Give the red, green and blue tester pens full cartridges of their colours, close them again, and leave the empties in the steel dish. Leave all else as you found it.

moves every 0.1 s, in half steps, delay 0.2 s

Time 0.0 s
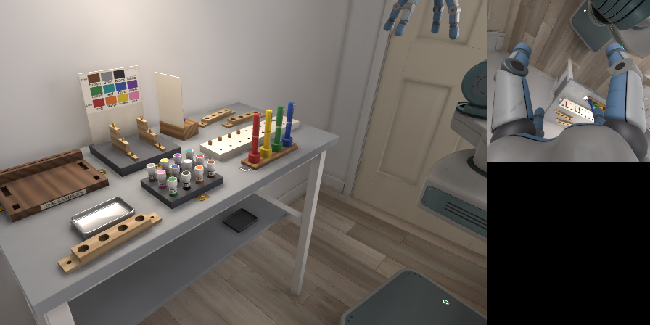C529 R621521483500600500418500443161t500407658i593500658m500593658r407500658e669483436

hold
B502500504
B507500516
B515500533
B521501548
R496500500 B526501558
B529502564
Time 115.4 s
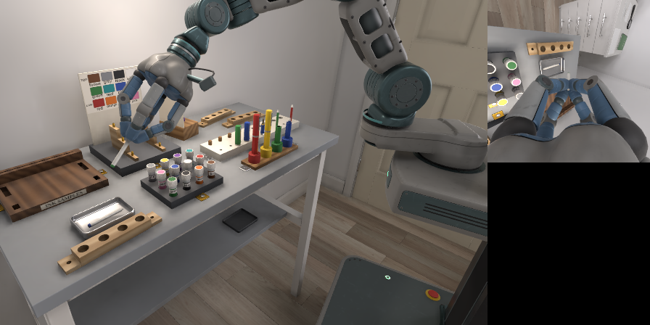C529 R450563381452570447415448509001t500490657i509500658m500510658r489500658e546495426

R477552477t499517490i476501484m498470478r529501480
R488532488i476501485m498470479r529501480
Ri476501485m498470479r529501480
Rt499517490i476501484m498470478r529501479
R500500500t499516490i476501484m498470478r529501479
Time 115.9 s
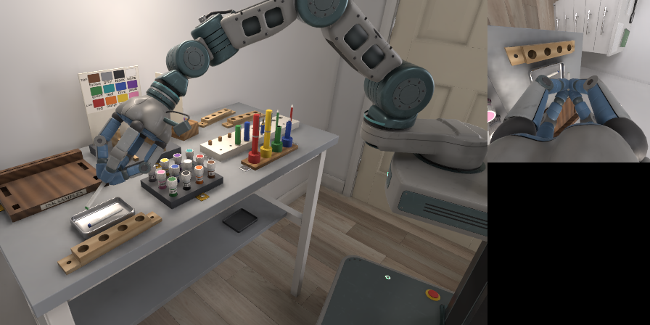C529 R441579373451568446415448512001t500490657i509500658m500510658r489500658e536505421

Rt499516490i476501484m498470478r529501479
Ri476501485m498470479r529501480
Rt499517491i476501485m498470479r529501480
Rt499517491i476501485m498470478r529501480
R500502500t499517491i476501485m498470478r529501480
R500516500t499517490i476501485m498470478r529501480
R499536498t499517490i476501485m498469478r529501480
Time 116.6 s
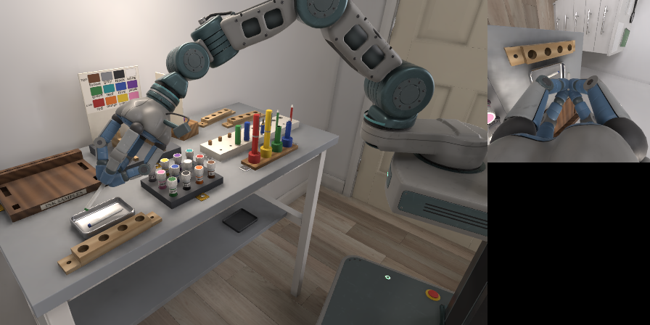C529 R441579373450568446415448512001t500490658i509500658m500510658r489500657e536505421

R497546499t499517490i476501485m498469478r529501480
R499544498t499517490i476501485m498469478r529501480
R500526500t499517490i476501485m498469478r529501480
R500510500t499517490i476501485m498469478r529501480
Rt499517490i476501485m498469478r529501480
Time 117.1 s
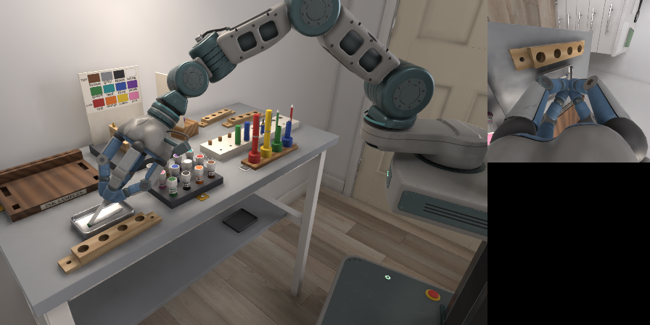C529 R441589373451568446415448512001t500490658i509500658m500510658r489500657e533509421

Rt499517490i476501485m498469478r529501480
Rt499517490i476501485m497469478r529501480
Rt499517490i476501485m497469478r529501480
Rt499510494i485501491m498480488r518501489
Rt500502499i497500498m500497498r503500498
Rt500498500i502500500m500502500r498500500
Rt500496500i504500500m500503500r497500500
Rt500493499i508500499m500507499r493500499
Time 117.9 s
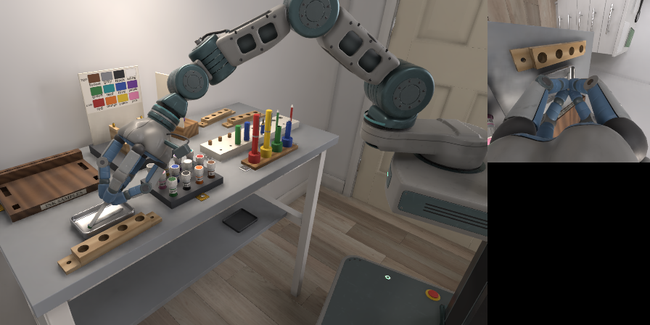C529 R441589373450568446415448512003t500489658i510500658m500511659r488500658e532510421

Rt500489499i512500499m500511498r489500499
Rt500493500i508500500m500508499r493500500
Rm500504500r497500500
R500490500
R500466500
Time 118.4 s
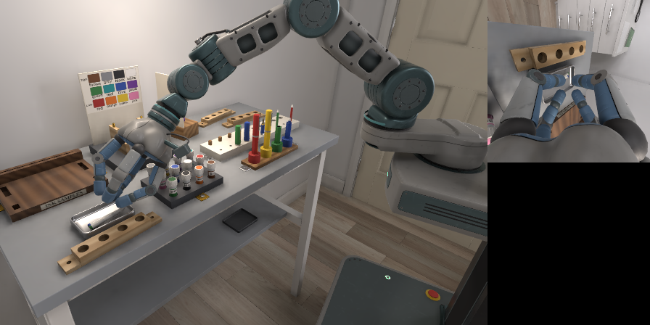C529 R441589373450568446415448512024t500478657i521500657m500522657r478500657e532510421

R503436501
R503414501
R509400509504498500500
R523392531512492501500
R542400556519484503500
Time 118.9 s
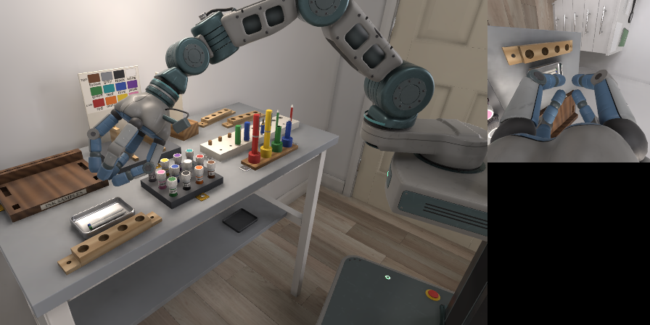C529 R441574373450568446415448512025t500478658i521500658m500522658r478500657e536504421

R563434582526476504500
R578470597532470503500
R584490605534466502500
R584498605534464502500
R584504605533464501500
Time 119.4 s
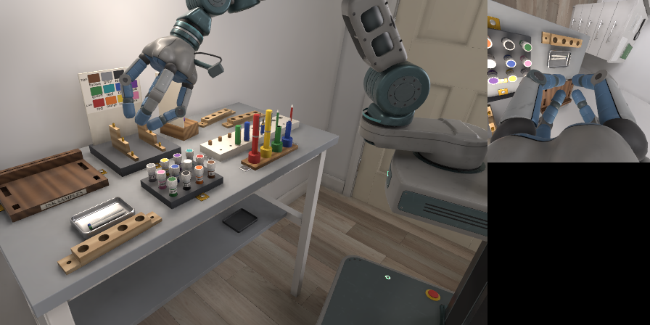C529 R459556396458579455419445479025t500478658i521500658m500522658r478500657e553490432

R584504605533464501500
R585504607532462499500
R585502607531462497500
R585502607529462496500
R586504604528460494500
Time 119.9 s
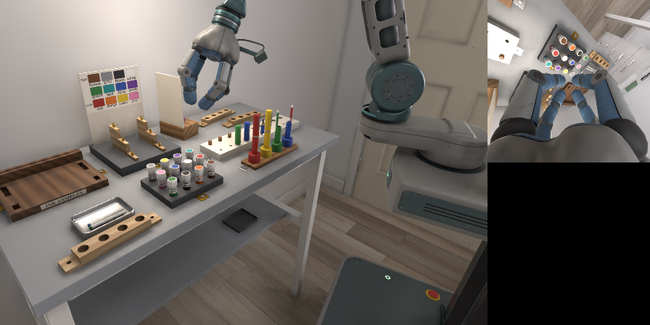C529 R479556422469589467432454443025t500478658i521500658m500522658r478500657e566485440

R584504605528460494500
R584502605527458492500
R585502607525458491500
R585504607524458489500
R584504605523458488500e537496510
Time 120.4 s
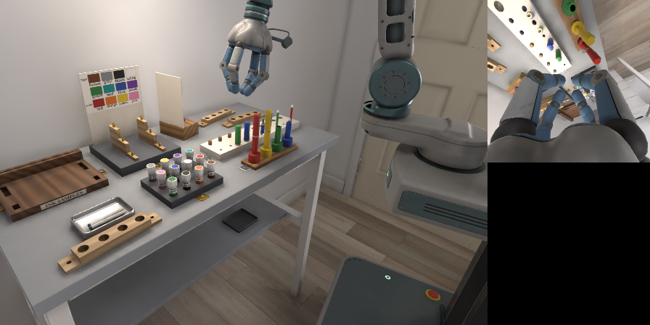C529 R502557451482596481458475413025t500478658i521500658m500522658r478500657e580482447

R583504603521458488500
R580506600518460487500
R573520590517464488500
R553550566513472490500
R534570542509482491500
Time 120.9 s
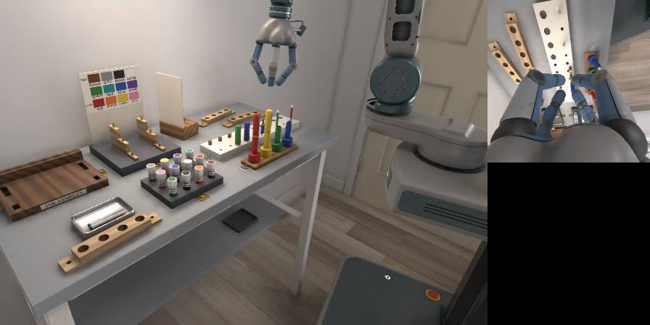C529 R524558479495600495493494400025t500478658i521500658m500522658r478500657e590481452

R516570521
R505550506504498498500
R500524500
hold
R500502500
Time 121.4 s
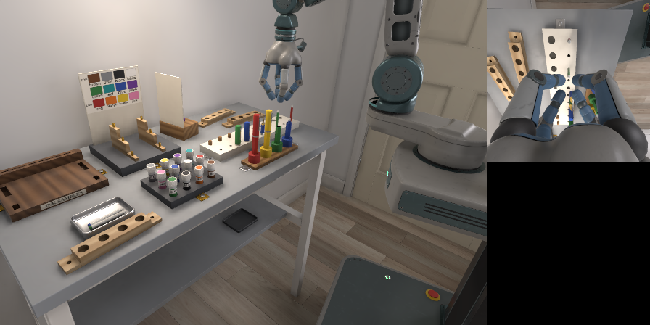C529 R530573487500600500504500400025t500478658i521500658m500522658r478500657e589482456

hold
hold
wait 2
R500518500
R503536501
R503542501
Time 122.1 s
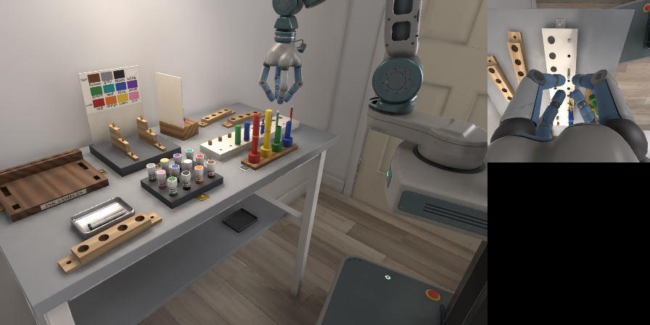C529 R530573487500600500504500400025t500478658i521500658m500522658r478500657e589482455

R500538500
R499530498
R500522500
hold
hold
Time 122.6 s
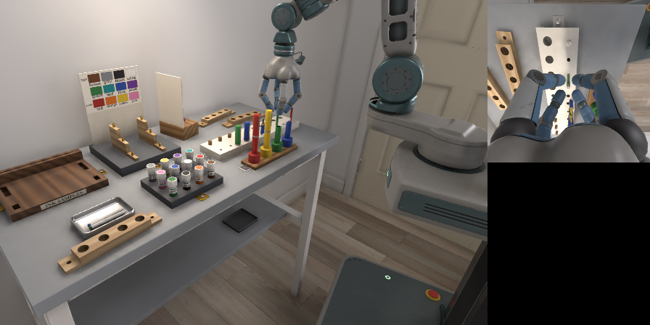C529 R530583487500600500504500400025t500478658i521500658m500522658r478500657e586482458

R500500500
hold
Rt500505500i495500500m500495500r505500500
hold
Rt500505500i494500500m500495500r505500500
Rt500505500i494500500m500495500r505500500
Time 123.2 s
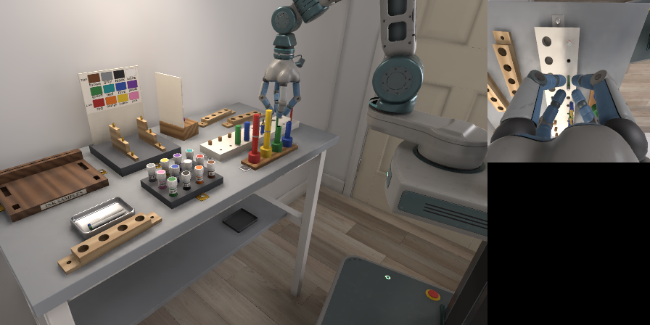C529 R530584487500600500504500400020t500481658i519500658m500520658r480500657e585483458

Rt500505500i494500500m500495500r505500500
Rt500505500i494500500m500495500r505500500
Rt500506500i494500500m500495500r505500500
Rt500506500i494500500m500494500r505500500
Rt500503498i494500497m500495497r505500497
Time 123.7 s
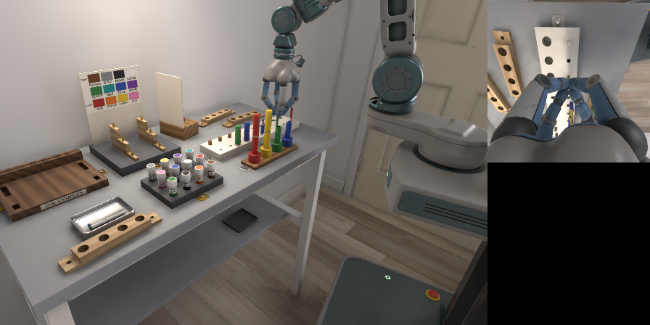C529 R530584487500600500504500400006t500488658i512500658m500513658r487500658e585483458

Rt500508494i487500491m500487491r513500492
Rt500513491i479500486m500479486r520500487
Rt500514492i479500486m500479487r521500487
Rt500513492
Rt500512493
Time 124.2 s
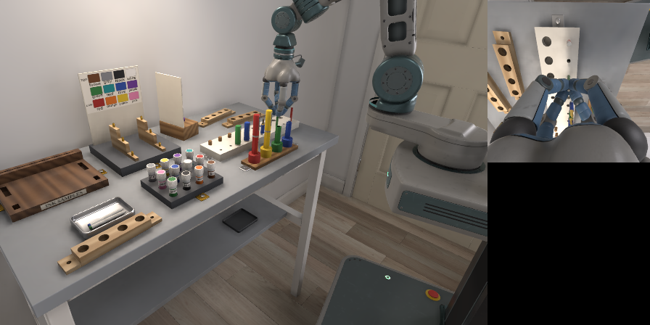C529 R530584487500600500504500400002t500491657i509500657m500511657r489500657e585483458

Rm500479487
hold
hold
R500482500
R500464500
R500460500
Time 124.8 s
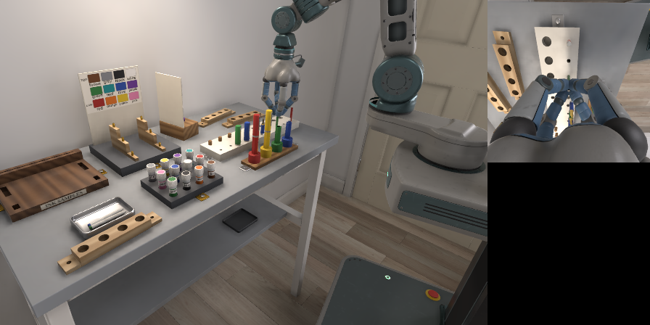C529 R530583487500600500504500400001t500491657i509500657m500511657r489500657e586482458

R500458500
R500440500
R497422497
R487426480
R472442458
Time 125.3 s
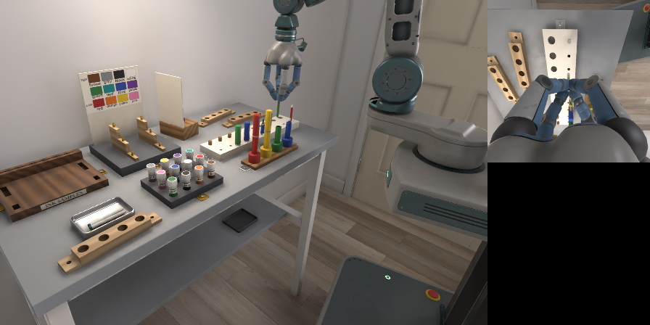C529 R530570487500600500504500400001t500491657i509500657m500511657r489500657e590481455

R455468433
R446490412
R458500396
R482502390
R518502407
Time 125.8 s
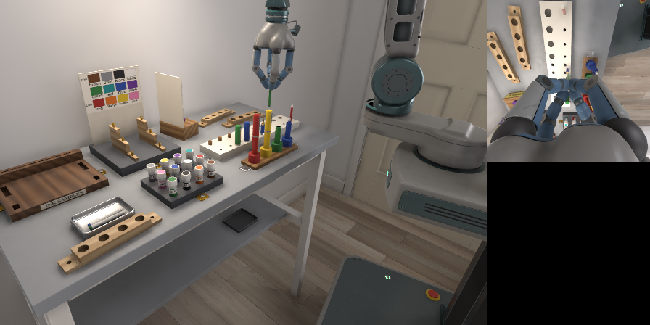C529 R520560470500600501504501400001t500491657i509500657m500511657r489500657e589481449

R542502431
R539512459
R523520479i480501488m499479487r521501487
R509516491
hold
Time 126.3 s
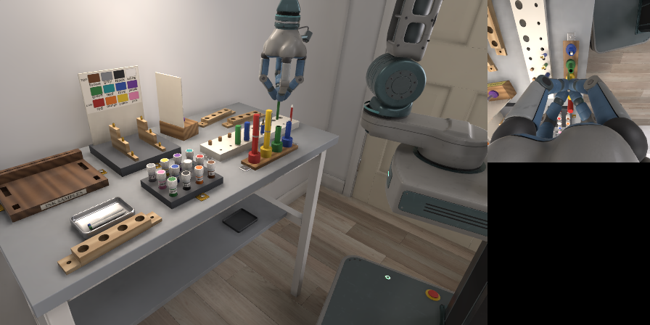C529 R526562451500600501504501400001t500491657i509500657m500511657r489500657e596481442

Ri480501487m499479487r521501486
hold
Ri480501487m499479487r521501487
Ri480501488m499479487r521501487
Rt500511494i480501488m499479487r521501487
Ri480501488m499479487r521501487
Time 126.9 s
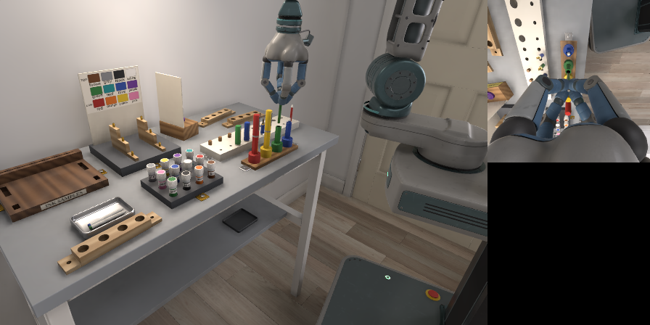C529 R527563450500600500504500400001t500491657i509500657m500511657r489500657e597481442

Ri480501487m499479487r521501487
Ri480501487m499479487r521501487
Ri480502487m499479487r521501487
Ri480502488m499479487r521502487
R500502500i480502488m499479487r521502487
R503510501i480502488m499479487r521502487
R503518503i480502487m499479487r521502487
R503522501i480502487m499479487r521502487
R500524500i480502487m499479487r521502487
R500530500i480502488m499479487r521502487
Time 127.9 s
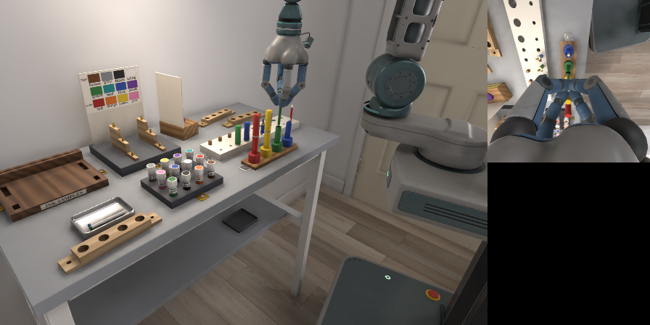C529 R527565451500600500504500400002t500491657i509500657m500511657r489500657e596481442

R498538501i480502488m498479487r521502487
R498544501i480502487m498479487r521502487
R500548500i480502487m498479487r521502487
R500540500i480502488m498479487r521502487
R502530499i480502488m498479487r521502487
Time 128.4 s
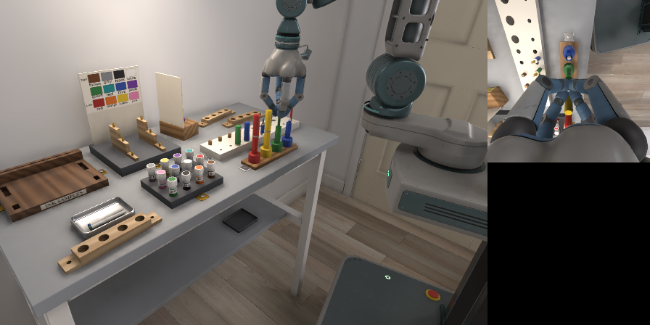C529 R527574451500600500504500400001t500491657i509500657m500511657r489500657e592481443

R502518499i480502488m498479487r521502487
R500510500i480502488m498479487r521502487
Ri480502488m498479487r521502487
Ri480502488m498479487r521502487
Rt500508496i485502491m499484491r516502491
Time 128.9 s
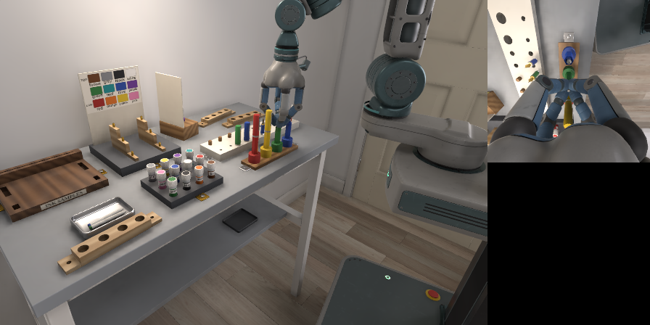C529 R527579451500600500504500400001t500491657i509500657m500511657r489500657e591481443

Rt500503498i495501497m499494497r506501497
R500502500t500499500i501500500m500501500r499500500
Rt500497500i503500500m500503500r497500500
Rt500495500i505500500m500505500r495500500
Rt500494500i507500500m500505500r495500500
Ri505500500m500503500r497500500
Rm500501500r499500500
R500498500
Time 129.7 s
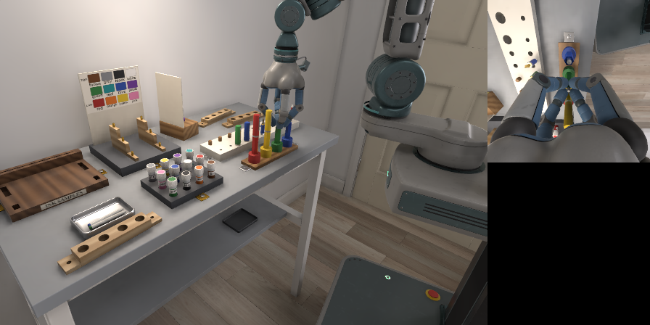C529 R527579451500600500504500400012t500485657i515500658m500516657r484500657e590481443

R500490500
R500482500
R500486500
hold
R500500500
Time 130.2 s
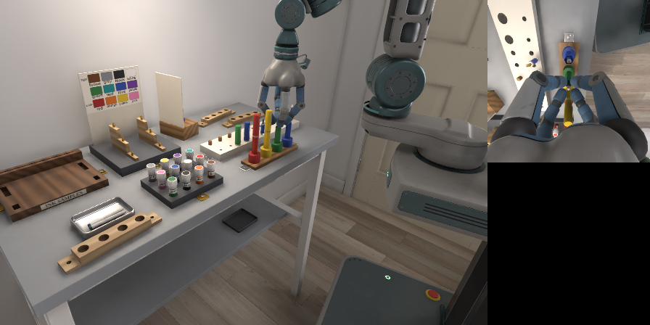C529 R527577451500600500504500400016t500483657i517500658m500517657r483500657e592481443

hold
Rt500504500i495500500m500495500r505500500
hold
Rt500504500i495500500m500495500r505500500
Rt500504500i495500500m500495500r505500500
Rt500504500i495500500m500495500r505500500
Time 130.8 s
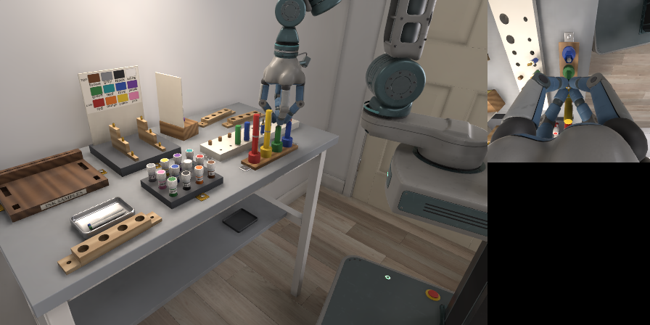C529 R527577451500600500504500400008t500486657i514500658m500513657r487500657e592481443

Rt500505500i494500500m500494500r506500500
Rt500506500i494500499m500498499r500500499
R500502500t500502499i495500498m500496498r504500498
R500504500t500507495i487500492m500486492r514500492
Rt500512491i480500486m500478486r522500487
